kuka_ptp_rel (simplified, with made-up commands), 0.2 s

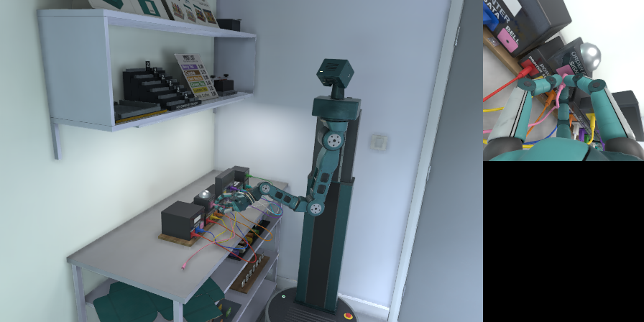R joints 65 2 114 21 -60 57, 287 -472 952, 8 -95 -29, -86 -21 46, 5, tips 0 -11 151, 8 5 151, -10 6 151. Torso joints 674. Base. Camera 1698 230 1671, -88 -37 -30, -39 92 4

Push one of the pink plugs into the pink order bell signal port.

PTP_REL {A1 0.12, A2 0.22, A3 -0.41, A4 0.16, A5 0.11, A6 -0.18}
GRIP(19.2)
SET_thumb({thumb_x 0.0, thumb_y 1.1, thumb_z -0.6})
SET_index({index_x -1.1, index_y -0.6, index_z -1.1})
SET_middle({middle_x 1.0, middle_y -0.5, middle_z -1.1})
